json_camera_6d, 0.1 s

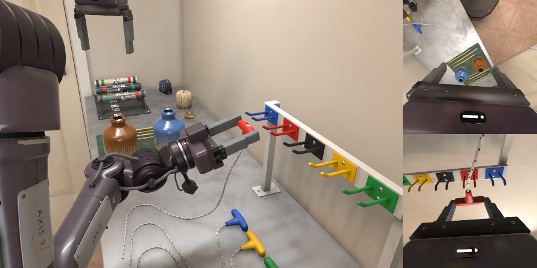R 86 -11 652, 91 -39 14, -32 -43 85, 69. L -225 -209 773, 0 89 45, -95 -14 27, 110. Camera 547, 0 -89 -45
{"right": {"position": [0.086, -0.011, 0.652], "rotation": [0.268, 0.816, 0.512, -0.317, -0.427, 0.847], "gripper": 0.069}, "left": {"position": [-0.225, -0.209, 0.773], "rotation": [-0.305, 0.425, -0.852, -0.952, -0.139, 0.272], "gripper": 0.110}}

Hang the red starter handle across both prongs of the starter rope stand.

{"right": {"position": [0.085, -0.020, 0.648], "rotation": [0.316, 0.794, 0.519, -0.317, -0.427, 0.847], "gripper": 0.059}, "left": {"position": [-0.225, -0.209, 0.773], "rotation": [-0.305, 0.426, -0.852, -0.952, -0.138, 0.272], "gripper": 0.110}}
